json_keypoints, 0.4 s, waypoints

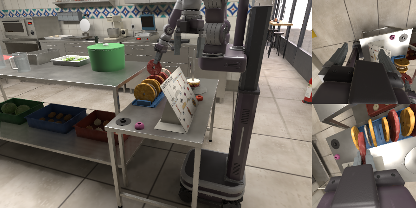R 447 -23 1001, 35 14 -93, -10 -98 -18, 14. L 126 478 1168, 2 10 -100, 93 -36 -1, 94. Base. Camera -49 1300 1328, 33 -85 -41, -94 -35 -3
{"right": {"points": [405.8, -39.3, 1112.0, 449.1, -6.2, 1003.7, 445.7, -39.7, 997.5]}, "left": {"points": [123.1, 466.8, 1287.6, 178.9, 457.6, 1167.4, 72.7, 499.2, 1169.0]}, "base": [0.0, 0.0, 0.000]}

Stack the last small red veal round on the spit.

{"right": {"points": [330.7, -170.4, 1118.8, 407.1, -129.0, 1035.5, 402.3, -145.5, 1025.3]}, "left": {"points": [123.1, 466.5, 1287.6, 179.1, 457.7, 1167.4, 73.0, 499.3, 1169.0]}, "base": [0.1, -0.1, 0.000]}
